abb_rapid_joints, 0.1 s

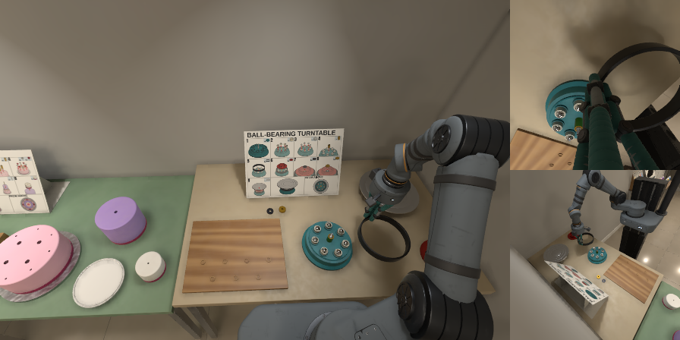R joints 71 -53 44 103 -9 37 -14, 477 -266 132, 1 0 -100, -23 -97 0, 9. Torso joints 864. Base. Camera 19 166 878, 68 -2 -73, -3 -100 0
MoveAbsJ [70.8,-53.0,43.9,103.4,-9.5,37.0,-14.0], vmax, fine, tool0;
g_MoveTo 9.0;
Set_torso [864.1];
Set_base [0.0,0.0,0.0];

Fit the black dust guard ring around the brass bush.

MoveAbsJ [67.2,-56.5,41.7,106.7,-9.4,36.3,-6.6], vmax, fine, tool0;
g_MoveTo 6.3;
Set_base [-0.1,0.2,0.0];
